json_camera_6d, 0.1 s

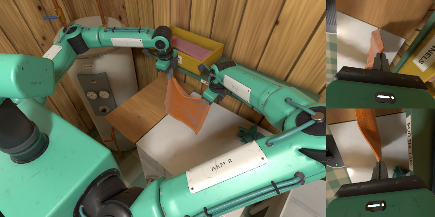R 203 -31 812, -1 43 90, 67 -67 33, 2. L 34 -154 887, 18 57 80, 49 -76 42, 4. Base. Camera 899, -3 -66 -75
{"right": {"position": [0.203, -0.031, 0.812], "rotation": [-0.743, -0.605, 0.287, 0.669, -0.668, 0.326], "gripper": 0.002}, "left": {"position": [0.034, -0.154, 0.887], "rotation": [-0.851, -0.320, 0.415, 0.493, -0.759, 0.425], "gripper": 0.004}, "base": [0.000, 0.000, 0.000]}

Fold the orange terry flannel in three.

{"right": {"position": [0.210, -0.040, 0.805], "rotation": [-0.756, -0.555, 0.347, 0.653, -0.677, 0.339], "gripper": 0.000}, "left": {"position": [0.042, -0.152, 0.893], "rotation": [-0.782, -0.402, 0.476, 0.593, -0.716, 0.370], "gripper": 0.004}, "base": [0.000, 0.000, 0.000]}
